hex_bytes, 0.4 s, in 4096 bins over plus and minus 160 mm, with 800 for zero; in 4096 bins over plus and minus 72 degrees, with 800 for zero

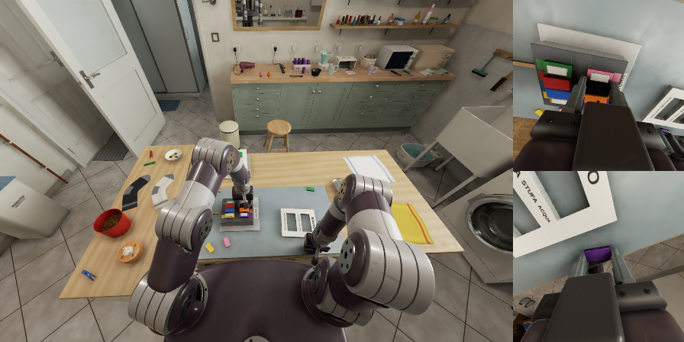R 249 825 235, 0 100 0, 98 0 -21, 44. L -64 765 436, 0 100 0, 100 0 4, 44. Base. Camera 851, 0 76 65, 100 0 0

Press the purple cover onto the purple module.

800800800800800800A557FE80A7F27FD804800A55800800800
